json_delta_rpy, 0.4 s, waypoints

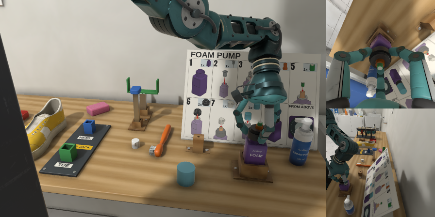R 383 -368 127, 0 0 -100, 97 23 0, 42, tips 0 -30 152, 25 14 151, -25 15 152. Base. Camera -249 -270 482, 88 21 -44, 23 -97 -1

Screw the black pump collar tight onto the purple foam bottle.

{"arm": {"position": {"x": 0.5, "y": 0.2, "z": -1.4}, "rotation": {"roll": 0.3, "pitch": -0.2, "yaw": 12.9}, "grip": 0.32, "thumb": {"thumb_x": 0.0, "thumb_y": -2.7, "thumb_z": 0.0}, "index": {"index_x": 1.6, "index_y": 1.4, "index_z": 0.2}, "middle": {"middle_x": -2.5, "middle_y": 1.3, "middle_z": 0.2}}, "base": {"forward": 0.1, "left": 0.0, "turn_left": 0.0}}
